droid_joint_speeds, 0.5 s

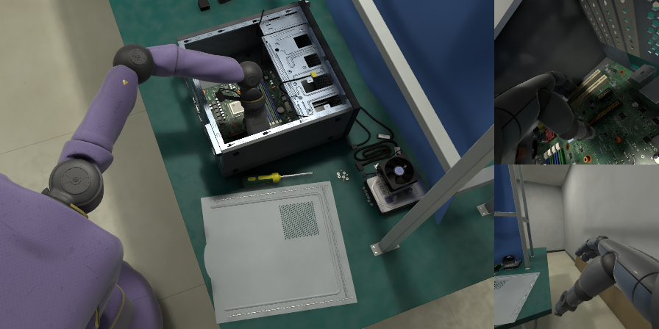R joints 51 43 -28 144 -137 64 -104, 469 -92 259, 21 76 -61, 92 6 39, 83, tips 17 -11 104, 26 92 107, 7 92 107. L joints 91 103 -102 77 136 -61 -90, 344 642 24, -2 4 -100, -70 71 4, 69, tips 18 -2 106, 26 -86 107, 7 -86 107. Torso joints 209. Camera 563 15 1400, -13 37 -92, 91 42 3

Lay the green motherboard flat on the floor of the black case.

[0.00, 0.00, 0.00, 0.00, 0.00, 0.00, 0.00, 0.00, 0.000, 0.000, 0.000, 0.000, 0.000, 0.000, 0.000, 0.000, 0.000, 0.00, 0.00, 0.01, 0.01, -0.01, 0.00, 0.01, 0.00, 0.000, 0.081, -0.007, 0.000, -0.045, -0.001, 0.000, -0.031, -0.001, 0.000]
